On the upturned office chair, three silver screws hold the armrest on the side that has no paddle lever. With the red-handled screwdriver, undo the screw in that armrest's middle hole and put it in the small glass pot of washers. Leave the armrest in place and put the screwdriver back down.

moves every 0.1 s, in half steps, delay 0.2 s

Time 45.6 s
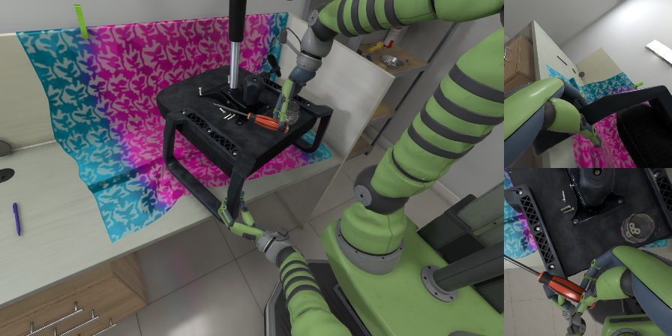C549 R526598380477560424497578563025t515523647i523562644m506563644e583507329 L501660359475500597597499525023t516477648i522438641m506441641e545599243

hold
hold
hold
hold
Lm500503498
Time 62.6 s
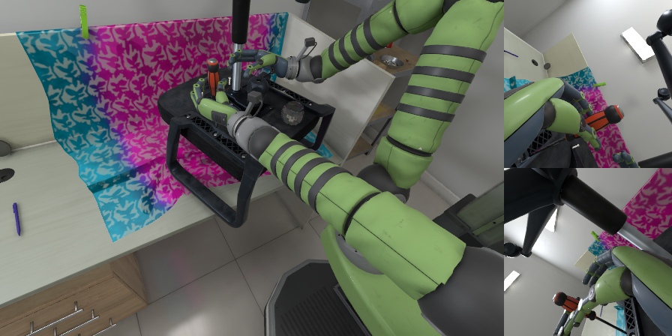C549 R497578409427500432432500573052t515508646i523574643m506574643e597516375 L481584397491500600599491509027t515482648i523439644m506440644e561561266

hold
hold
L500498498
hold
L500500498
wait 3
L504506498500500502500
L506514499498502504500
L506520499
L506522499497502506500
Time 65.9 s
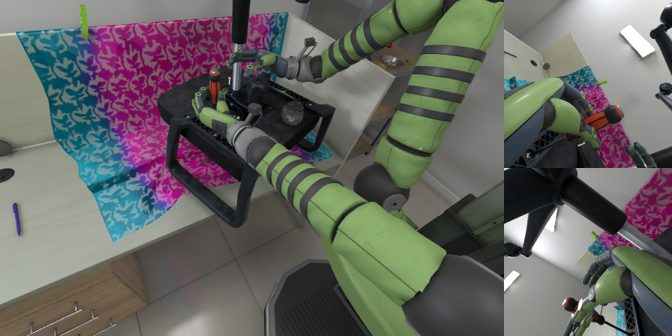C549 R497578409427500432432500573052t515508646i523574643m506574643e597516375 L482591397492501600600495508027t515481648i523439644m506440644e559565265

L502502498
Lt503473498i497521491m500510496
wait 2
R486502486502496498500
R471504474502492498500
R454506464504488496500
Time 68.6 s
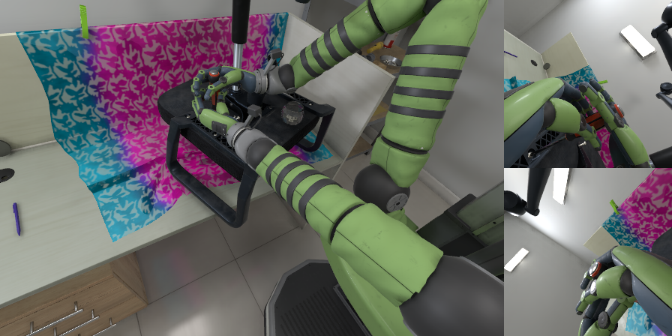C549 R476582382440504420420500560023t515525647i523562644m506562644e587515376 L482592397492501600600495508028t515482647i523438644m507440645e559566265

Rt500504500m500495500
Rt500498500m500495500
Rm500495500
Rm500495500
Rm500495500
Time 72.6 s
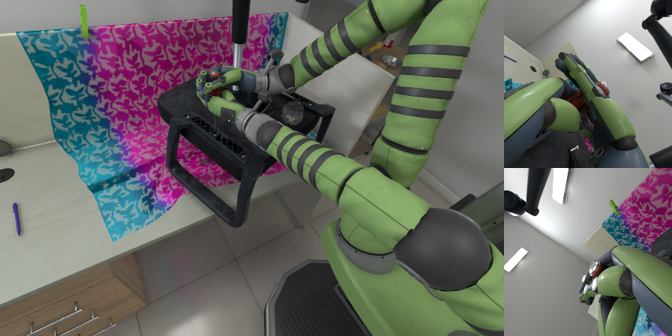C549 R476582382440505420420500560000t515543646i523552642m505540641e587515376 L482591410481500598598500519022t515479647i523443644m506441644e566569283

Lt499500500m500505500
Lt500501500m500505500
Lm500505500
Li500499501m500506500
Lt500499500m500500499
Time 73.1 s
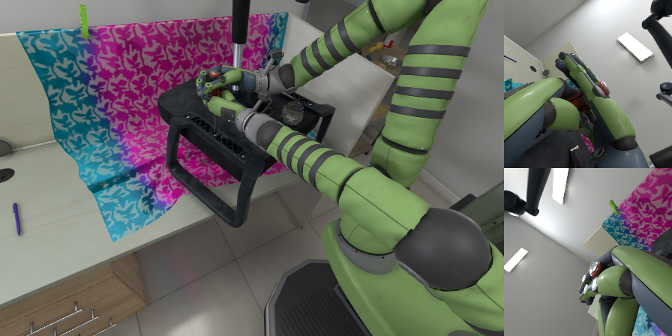C549 R476582382440505420420500560000t515544646i523552642m505540641e587515376 L482591410481500598598500519014t515476647i523444643m506450644e566569283

Lt501488500i499506498m499502498
Lt501482500i498510496m499503498
hold
Lt500488499i499509498m500505499
Rt498527492e501504508 Li499508498
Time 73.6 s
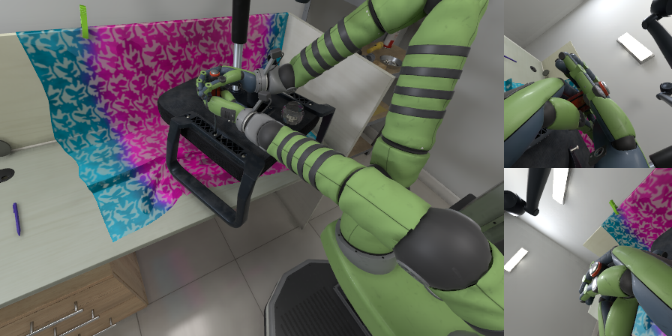C549 R476582382440505420420500560000t515544646i523552642m505540641e587515376 L482591411481500598598500519001t516467647i522448642m506454642e566569283

Re516510520 Lt500490498m500505498
Re528518534 Lt500485497i499509496m500505497
Rt498528492i497487495e538522541 Lt500480497i498511496m500506497
Re543528547 Lt501476496i498512495m500507497
Ri497485494e548534552 Lt501473495i497514494m499508496
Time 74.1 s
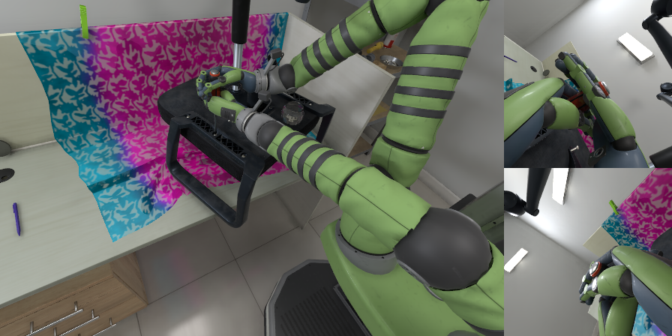C549 R476582382440505420420500560000t515543646i523552642m505540641e592517380 L482591411480500598598500520000t515464647i522452641m506457642e566569283

Re552540556 Lt501472493i497516492m499509494
R502500498e555546561
Re553550561 Lt501472493i497517493m500510495
hold
hold
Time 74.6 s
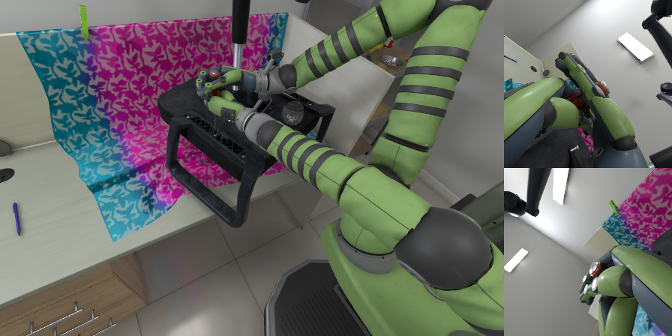C549 R476582382440504420420500560000t515544646i522552642m505540641e600523388 L482591411480500598598500520000t515461647i522452641m506457642e566569283

hold
hold
hold
R503500494500492500500 L500500500500494500500t499472493m499510494
R503500488500486500500 L498500502500488500500
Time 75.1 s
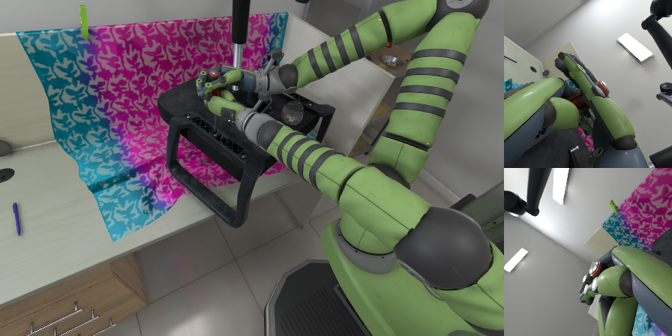C549 R476582382440505420420500560000t515544646i522552642m505540641e605527393 L482591410480500598598500520000t516461647i521451642m506457643e566569283

R506500485500482502500e486508514 L498500504500484500500
R506500483500480502500e484508516 L497500508500482500500e528502539
R509500479500478502500t497527491i498486495m500492495 L497500510500482500500e529506542
R507502477500480500500t497527492i499488496 L499500512500482500500
R507502479500484500500
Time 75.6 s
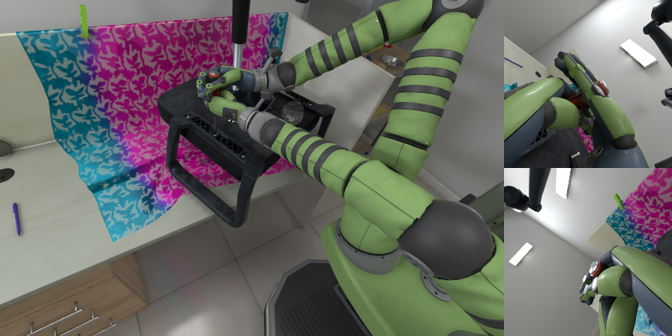C549 R477582381447505415415500553000t515544646i522552642m505540641e603528395 L480591410471500596596500529000t516461647i521451642m507457643e570568288

hold
Lt502470492i498519491
hold
hold
L505500513498502500500
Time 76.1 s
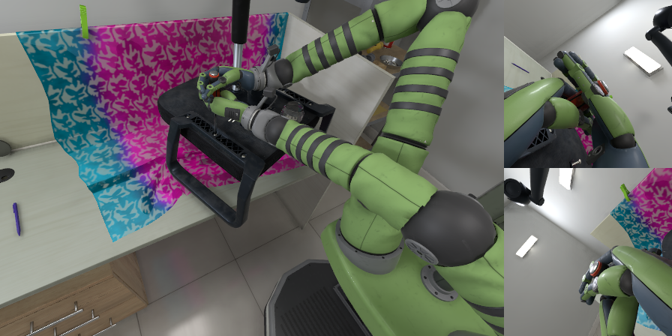C549 R478582380453505412412501547000t514545646i523552642m504541641e601528395 L479591410465499594594500535000t516461647i522451641m507457643e572568290

hold
hold
hold
R502502480500492502500 L502500514498496502500
R507502477500486502500 L500500516498490502500
R509502473500482502500 L498500518500484502500
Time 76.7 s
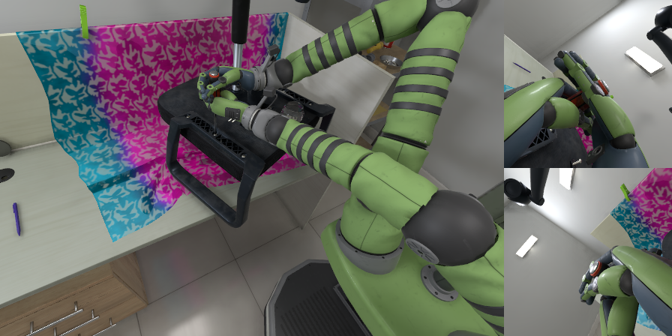C549 R478582380453505412412500547000t514545646i524552642m504541641e601528395 L479591410464500593593499536000t516462647i523452641m507458642e572568290

R511502471498478502500t503526493i496482492m501493497 L498500520498482502500
R512502469498478502500 L496500520498482502500
R512502467498476502500 L495500522498482502500
R514502469500476502500 L495500522498480502500
R514502469500476502500t502525492 L496500520498480502500
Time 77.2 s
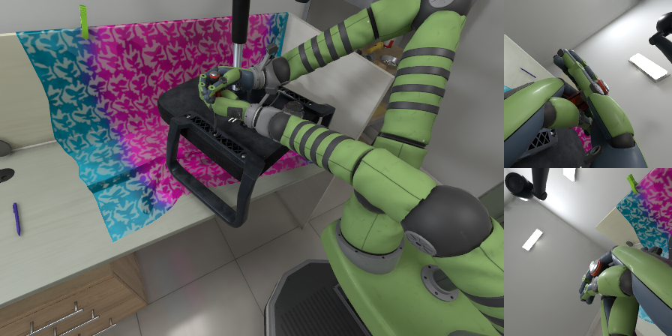C549 R480582379463505407407500537000t515546646i523552642m505542642e598528397 L478591410454499589589499546000t516462647i523452641m507458642e575570295

R511500471
L498500520
hold
Ri496481492
hold
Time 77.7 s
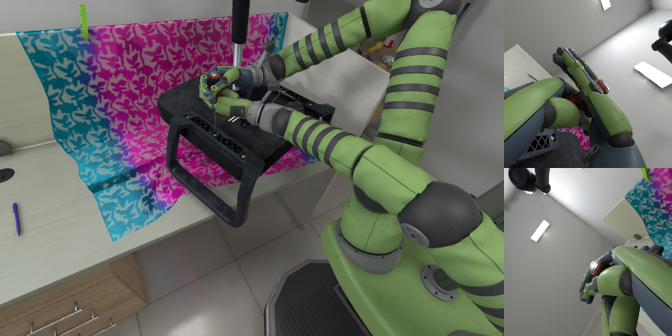C549 R482582379472505404404500528000t516546646i523553642m505542642e595529398 L477591409447499585585499553000t516462647i523451641m507458642e576572298

R505502470500494500500
hold
Le500538518
Le492544515
Le483550508
Le481554508
Le479558506
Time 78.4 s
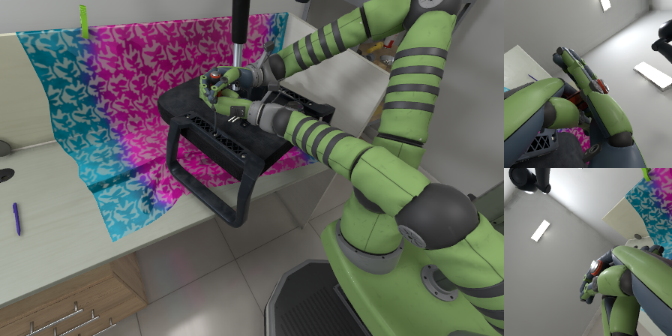C549 R482582379472505404404500528000t516546646i522554642m505542641e595529398 L477591409446499584584499554000t516462647i523451641m507458642e576573298

Le481560508
Le483562510
Le486562513
Le490562515
Le494560517
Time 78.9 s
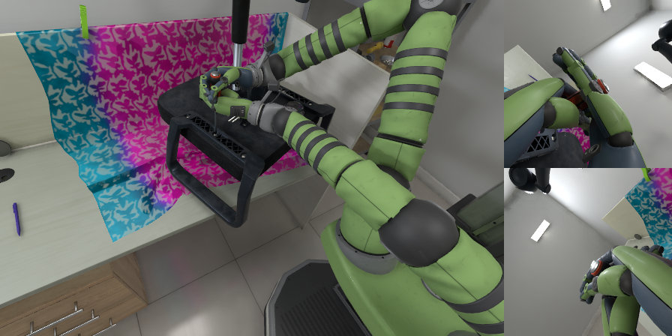C549 R482582378472505404404500528000t516546646i522554642m505542641e596529398 L477591409446499584584499554000t516462647i523451641m507458642e569578293

Le499558522
R509502471498488500500 L496500520496492502500
R514502469498482500500 L494500519496486502500
R516504470500478500500 L491500521498482502500
R518504470500476500500 L491502521498480500500
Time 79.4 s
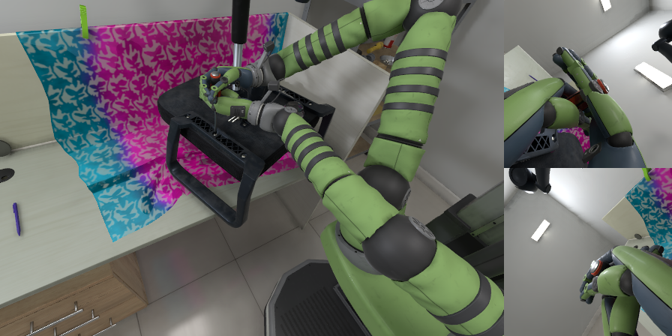C549 R482582378473505404404500527000t516546646i522554642m505542641e596529398 L476591409445499584584499555000t516462647i523451641m507458642e565586290

R518504468500474500500 L489502521498480500500
R520504468498474500500 L490502519496480500500
R518504468498478500500 L492502519496484502500
hold
hold
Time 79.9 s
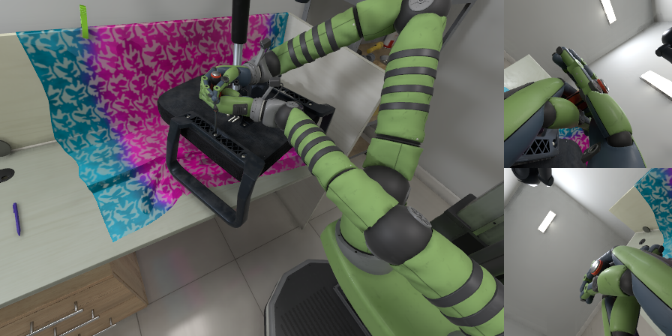C549 R484582379484505401401499516000t516546646i522555642m505542642e592531400 L475591409436499576576499564000t516462647i523451641m507458642e570589297

L496502518496498500500
hold
hold
hold
R505502476498500500500 L500502516496506500500
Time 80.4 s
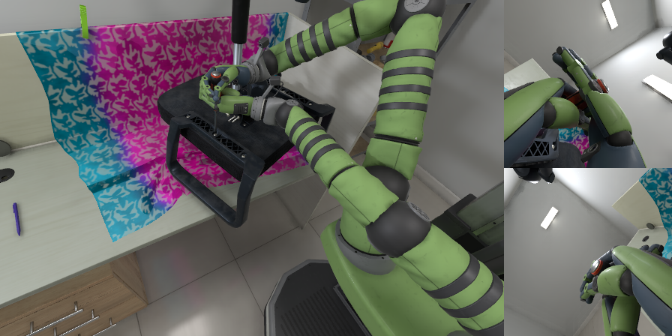C549 R485582379488505401401499512000t516546646i522555642m505543642e591532401 L474591409433498574574499567000t516462647i523451641m507458642e573591301

R499502488498506500500 L503502510496512500500t501477495i497513494m499507496
R494500501498510500500 L505500507496516500500t500492499i499505498m500502499
R491500509500512498500 L506500501496514500500t500501500i500499500m500499500
R495500511 L506500501498510500500t500501500i500499500
R497500508 Lt499501500i500499500m500498500
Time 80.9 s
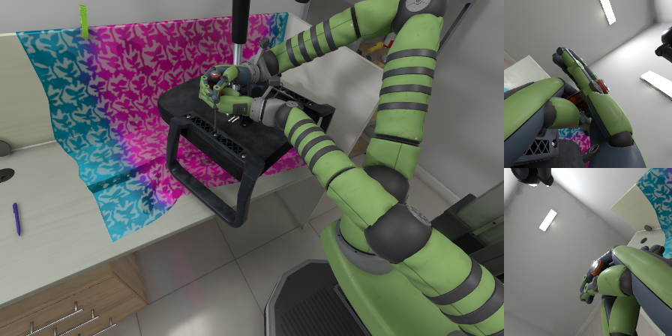C549 R484582380484505401401499516000t516546646i522554642m505542641e592532401 L475591410437499577577499563000t517463647i523450641m507458642e570590298

R500500504498500500500 Lt499501500i500499500m500497500
L505498495500502502500t499505500i500496500m500492500
L507496493500514502500t498510500i500491501m500486501
R502500500 L513496493500530500500t498511499i500490502e453484436
L515496494500544500500t498509499i499492502e443478417
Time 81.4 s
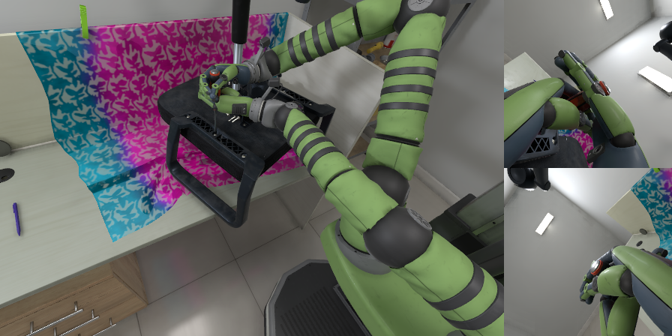C549 R482582381480505402402500520000t516545646i522554642m505542641e592531400 L476592410440500580580500560006t516469647i524444642m507451642e569588296

L517496492500550500500t500502500i500499501e442484413
L519496494500554500500t500499500i500504500e449488418
L521498494500554500500t500498500i500506500m499499500e457496422
L519496492502554500500t500498500
L517498490502554500500t500501500m500502500
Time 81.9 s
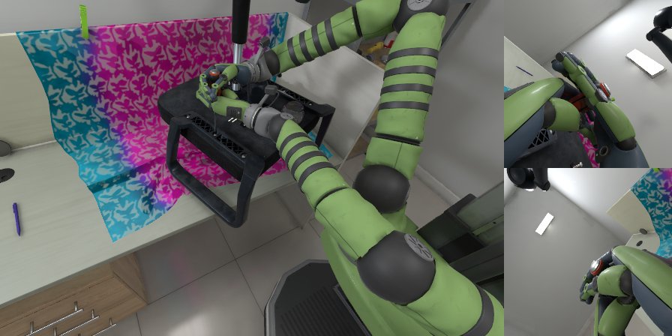C549 R482582381481505402402500519000t516545646i522554642m505542641e592531401 L480591410464500593593500536022t515478647i523439644m507442643e560585282

L517498490500556500500t500501500i500505500m500504500
L515500490500554500500m500504500
L513500491500540500500i500501500m500504500
L511500493500524500500i500498500m500504501
Lm500504500
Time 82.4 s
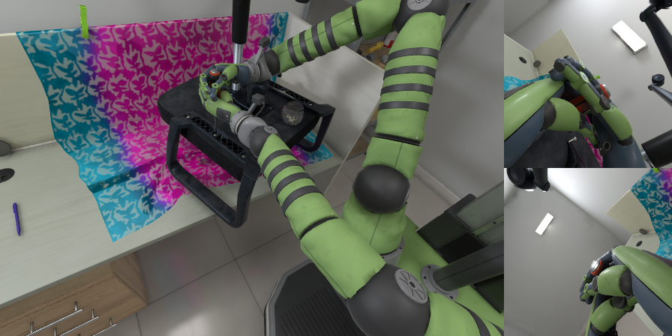C549 R482582381480505402402500520000t516545646i522554642m505542641e592531401 L484591410498500600600500502018t515478647i523444644m506445643e553587270

Lm500505500
Lm500505500
Lm500505500
Lt501493500i499505498m500501499
Lt501478500i498513495m500503497
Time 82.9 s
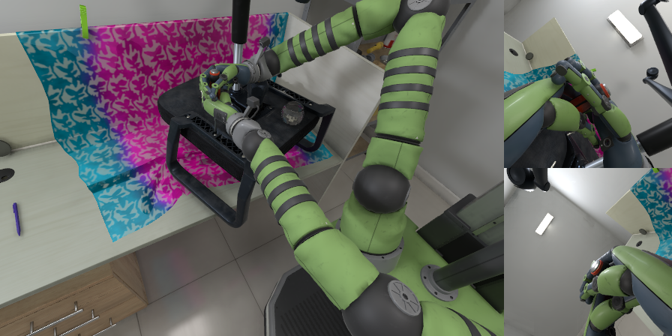C549 R482582381480505402402500520000t516545646i522554642m505542641e592531401 L486591409505500600600500495016t515478647i523441644m506453644e552590268

Lt502465497i497520492m499507495
Lt502468495i497518492m499508495
Lt502472494i497517493m500510496
hold
R502498498500500500500
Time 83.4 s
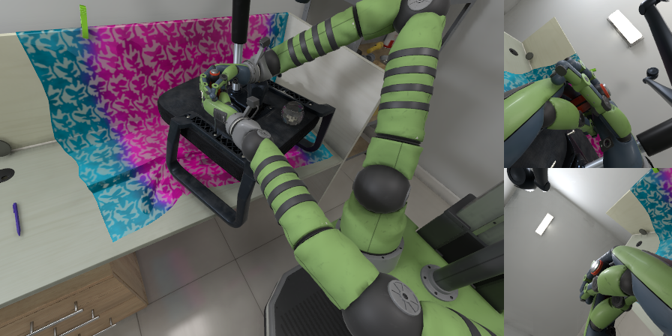C549 R482582381480505402402500520000t516545646i522554642m505542641e592531401 L485591409505500600600500495000t516461648i522451640m506457641e552590268

Lt500474494
hold
hold
R502498498500500500500
hold
hold
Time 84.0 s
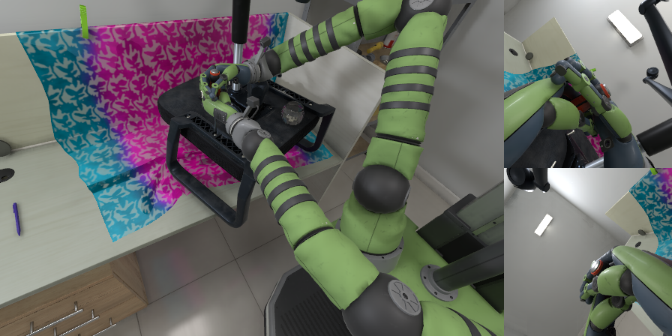C549 R482582381479505402402500521000t516545646i522554642m505542641e593531400 L485591409505500600600500495000t517461648i522451640m507458642e552590268

Rt501525492i497481492 Lt499474493i498515494m498507495
R502498498500500500500t501524492i497482492 Lt499475493i498514494m497506495
Ri498482493m499493497 Li498514495m499507496
Ri499483493m499494497 Lt501475493i498513495m500505497
Ri498484494m499495498 Lt501474494i498513496
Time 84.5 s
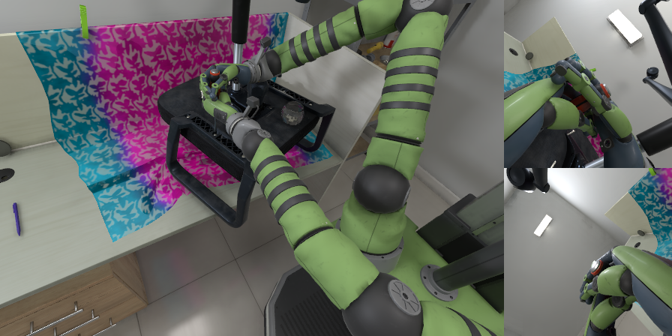C549 R482582381478505403403500522000t516544646i522553641m505541641e593530400 L486591409505500600600499495000t515462647i522451640m504459640e552590268

L500498498
Rt501513497i499493498m500497499 Lt500473494
Rt500499499i502502500m499500500 L500500498m501504498
Rt499496499i502503500m499501500 L500502498t500475494i497514495
Rt499496500m499502501 Lt500474494i496515494m501504498
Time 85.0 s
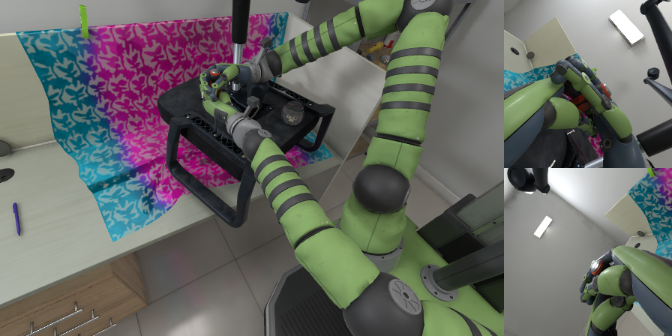C549 R482582381477505403403500523000t514544645i523554641m503541641e593531400 L486591409504499600600499496000t515462647i523449641m504461639e552590268

Rt500498500i500501500m500502501
Rt500499500m499503500
R500500498500502498500t500487501i500507501m500512501
R496498496500514500500t500483501i500510502m500515502
R493498495498528500500t500484501i499510502m503517503
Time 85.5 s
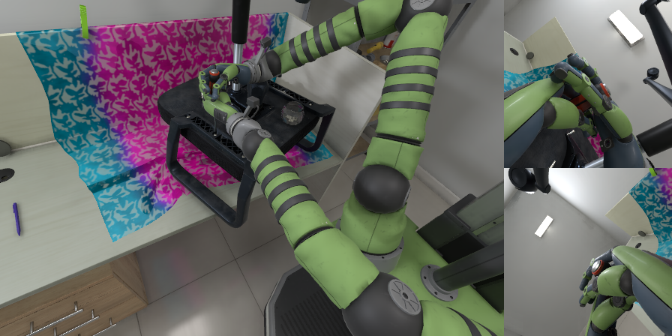C549 R482581381478505403402500522001t514536646i525560642m503544641e593531400 L485591409505500600600499495000t516461647i522449641m505461640e552590268

R489496495498540500500t500495500i498508502m504512502 Lt499474494i499515496m500505497
R486496496500546500500t500501500i497504501m503502501
R486498496500550500500i498501500m500497500
R486498498500550500500i500496500m499495500
R486500498500550500500i501494500
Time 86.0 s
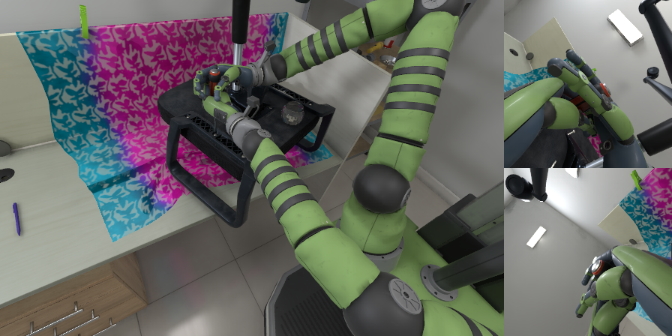C549 R479581381459504409409500541031t514521647i522573644m506562644e600529396 L486591409505500600600500495000t516460647i524448642m506461640e552589268

R488498501500550500500t500503500m500496500
R488500501500550498500t501504500i500500499m501495500
R490500501500544498500m501495500
R494502499500530498500t500503500m500495500
Rt500503499m500494499
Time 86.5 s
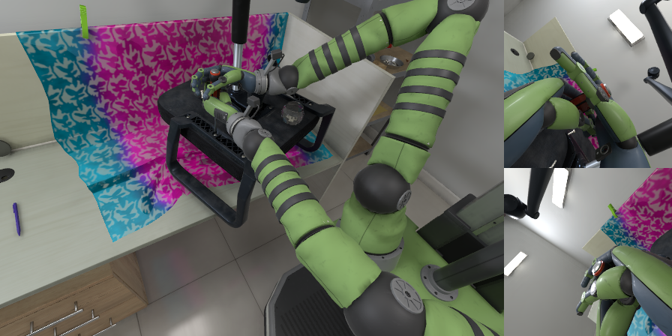C549 R474581383432504427427500568022t515525647i523568644m506555644e607527392 L486591409504500600600499496000t516460647i524449642m506461640e552589268

R500502498500508500500t500503499i500501500m500498499
Rt500504500m500501500
R502498498t500504500i500497500m500498500
Rt501517499i499488497m499493497
Rt502530496i498480494m499488494 Li496514495m499504498
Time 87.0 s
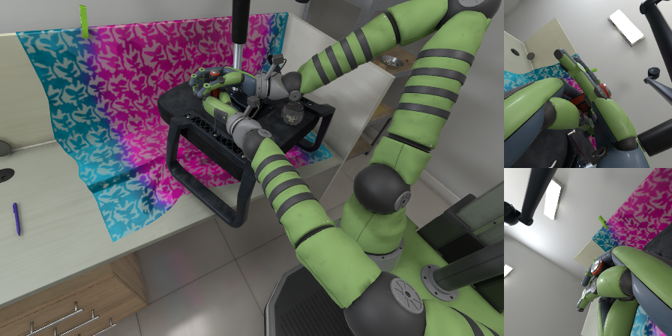C549 R473582383425505434434500575016t515530646i523570643m506551644e606525389 L486591409504500600600499496000t516460647i524449642m506461640e552589268

Rt502533494i498481493m499489494
Rt502529492i498484495m500486494
Rt501524493i499488497m500487495
Rt500523493i499487497
hold
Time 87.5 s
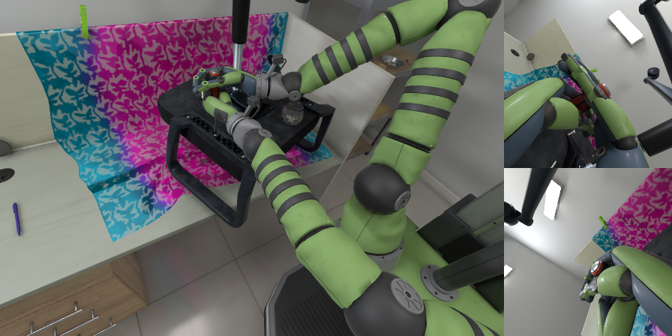C549 R473582383425505434434500575000t516547646i522557639m506544641e606525389 L486591409504500600600500496000t515460647i522448642m505461640e552589268

hold
R497498488500500500500 L502502502502500500500
R495498477500496500500 L503502506502498500500
R492500469500494500500 L503502510502494500500
R492500463500490500500 L506504515500492500500
R496500461500486502500t498523492i498488496 L508504521500488502500
R500500462498482502500t501525492m499492496e496512520 L509504525500486502500t502475494i497519492
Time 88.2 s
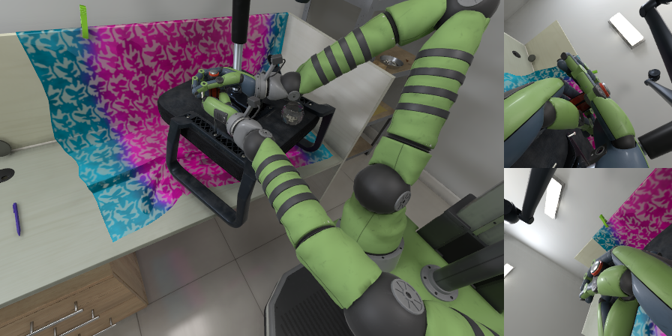C549 R472582382427505432432500573000t517547646i523557640m506543641e605525390 L484591408501500600600499499000t515459647i522448642m505461640e552588268

R504500464498478502500 L511504529500484502500
R508500469498476500500 L510504531500482502500
R510500469498474500500 L510504531500482502500
R511500471498474500500 L508502531498482502500
R512500469498474500500e495516522 L506504531498482500500
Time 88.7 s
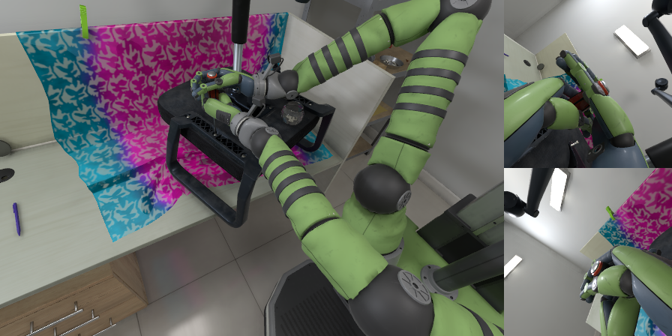C549 R473582379434504425425499566000t516547646i522557640m505544641e606527393 L482591408489499599599499511000t516457647i522448642m505461640e553586270

R512500469500474500500e494514519 L504502531498482500500
R512500469500474500500e490510517 L502502530500480500500
R513502471500476500500e486506513 L503502529500480502500
R511500479500482500500e489504509 L503504525t502475492i497521491m501506497
Rt502526492i498484495m500490497 Lm500507498
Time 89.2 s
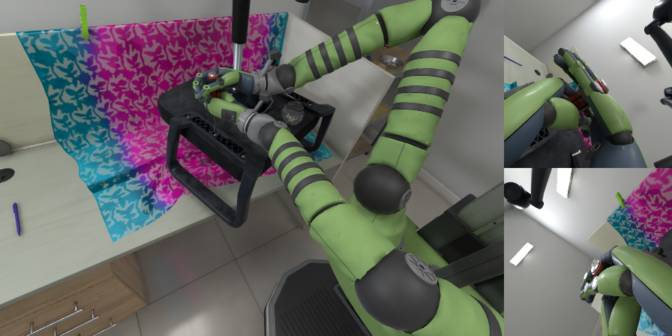C549 R476582377447504415415500553000t516548646i522557640m505543641e605530397 L481591409474500597597499526000t516456647i522449642m505461640e556584275

hold
L509500513498500502500t501473493i492517493
Li492517493
R500500486
Lt504476493i496521490m501501499
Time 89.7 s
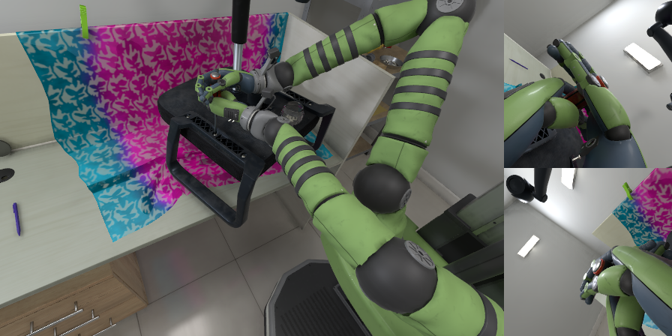C549 R478582377453504412412499547000t516548646i523556641m505541642e605531398 L480592410468500595595498532000t515456647i525451641m505467639e558584279

hold
R504500484498496498500 L507502513500498502500
R508500485498490498500 L504502515500490500500m500499501
R512500483498482498500 L502502516500482500500
R516500486500476500500 L500502516498478500500
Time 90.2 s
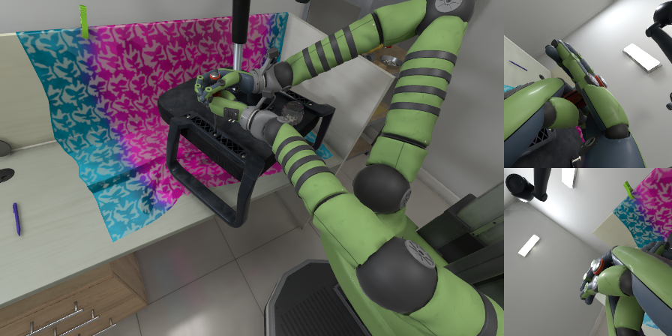C549 R478582376454505411411499546000t516548646i523556641m505541642e604531398 L480592410468500595595500532000t516457646i520449642m505468637e558584279

R518500486500474500500 L498502516498476500500m500500501
R518500486498472500500 L498502516500474500500
R518500486498472500500 L496502516500474500500
R518500486498472498500 L494502515500474500500
R520500486500472498500 L494502513500474500500
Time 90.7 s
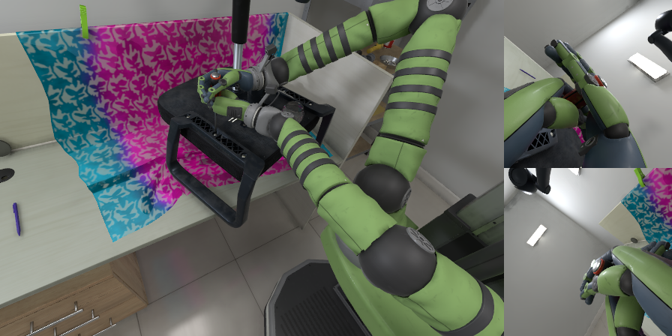C549 R481582376467505406406499533000t516548646i523556641m505541642e600531399 L478591410455500589589500545000t515457646i520449642m505468637e562585285

R520500486500472498500 L495502511500472500500
R520502486498474500500 L495502511500474498500
R514500484498482500500
hold
L499502508500492500500
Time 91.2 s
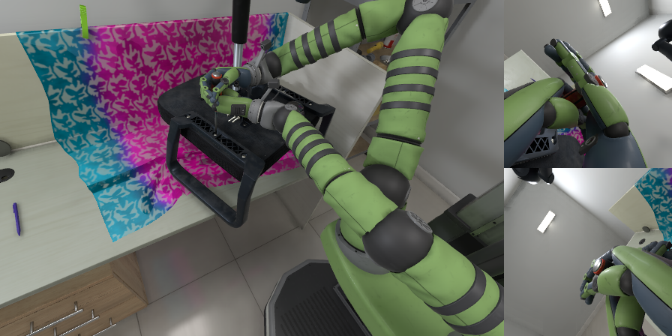C549 R484582377485505401401499515000t516548646i523556641m505541642e594533402 L475591410440500580580500560000t515457646i520449642m505468637e569588296

R508500481
hold
hold
R511502479498494498500
R515502476498488498500 L499502508502492500500
R517502472498484498500 L499502508502490500500
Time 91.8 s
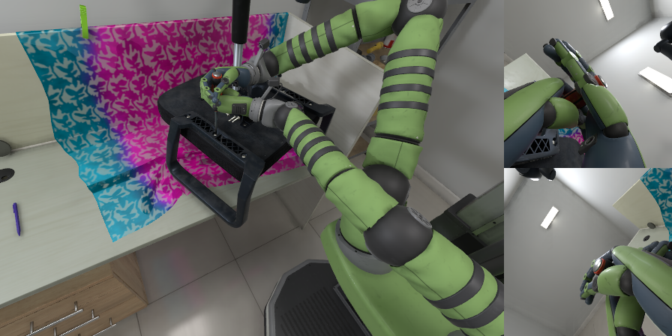C549 R485582377488505401401499512000t516548646i523556641m505541642e594533403 L475592410439501579579500561000t515457646i520449642m505468637e569588296

R519502472498482498500 L497502510
R520502470498482500500 L497502512500490502500
R522502470498482498500
R521502472498482498500 L496502514500492500500
R521502474498482498500
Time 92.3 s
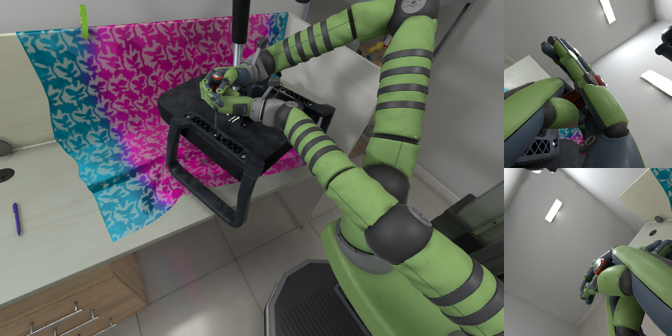C549 R487582376498505400400499502000t516549646i523556641m505541642e591535405 L475591409436500577577500564000t515457646i520449642m505468637e570589298

hold
L496504516
L496504514498498500500
hold
hold
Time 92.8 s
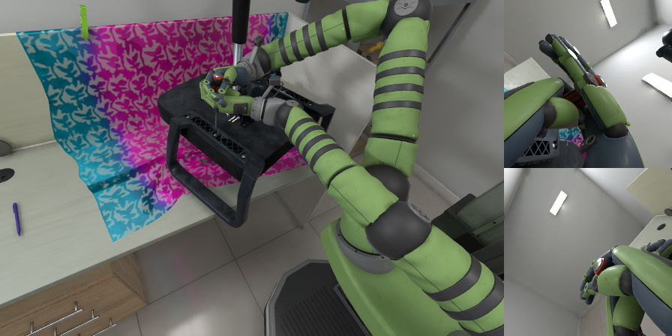C549 R488582376505505400400499495000t516549646i523556641m505541642e589536406 L474591409434499575575499566000t515457646i520449642m505468637e572590300

hold
R506502485498500498500 L499502512
R500500498498502498500 L501502508498502500500
R495500509498506498500 L503502506498504500500
R490500519498510498500 L506502501500506500500
R489500525500512498500e498502502 L506500497
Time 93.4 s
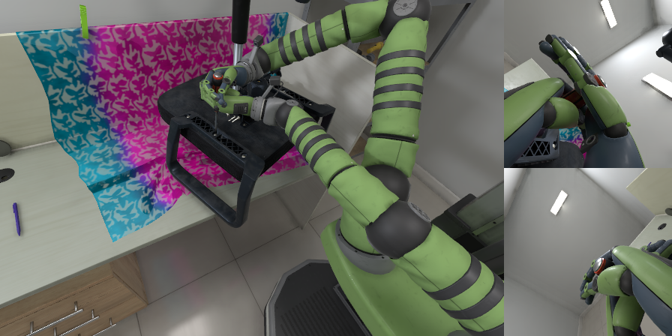C549 R488582377505505400400499495000t516548646i523556641m505541642e589537407 L474591409434500575575500566000t515457646i520449642m505468637e572590300

R489500529500510498500t501520494i498489496m500494497e496504504 L507500491502504500500t502480495i499516493m500499500
R491500527t500507498i499496499m500498499 Lt501493499i500506498m500499500
R493500523498504498500t500501500i500501500m500501500 Lt500501500i500499500
Rt499500500i500502500m500502500 Lt500501500i499499500m500498501
Rt499500500i500502500m500503500 L504498486t500502500i499499500m500497501
